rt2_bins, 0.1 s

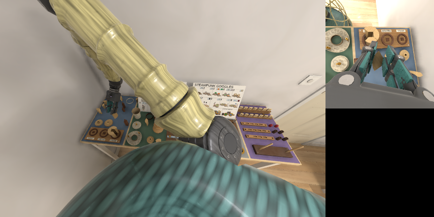R 688 -190 205, -9 56 -82, 97 22 5, 23. Base. Camera 98 -58 848, 38 -47 -79, -78 -63 0

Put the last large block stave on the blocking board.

0 118 136 140 127 126 137 217 128 128 128
